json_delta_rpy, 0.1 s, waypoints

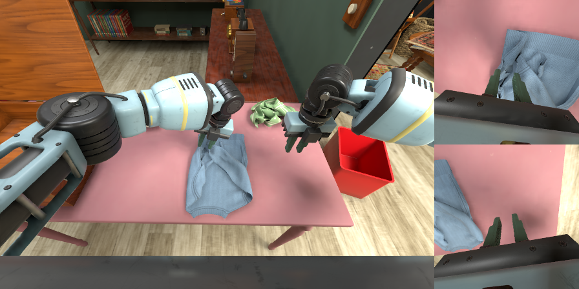R 501 -229 114, -1 2 -100, -1 -100 -2, 23. L 564 41 53, 1 32 -95, -1 -95 -32, 26. Base. Head 0 52. Camera 184 0 536, 62 0 -79, 0 -100 0

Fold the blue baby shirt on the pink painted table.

{"right": {"position": {"x": 24.9, "y": -3.6, "z": 0.0}, "rotation": {"roll": -0.1, "pitch": -0.2, "yaw": 0.0}}, "left": {"position": {"x": -1.5, "y": -2.6, "z": 14.3}, "rotation": {"roll": -0.6, "pitch": 0.0, "yaw": 0.1}}, "base": {"forward": -0.3, "left": 0.0, "turn_left": 0.0}, "head": {"pan": -0.4, "tilt": -0.1}}
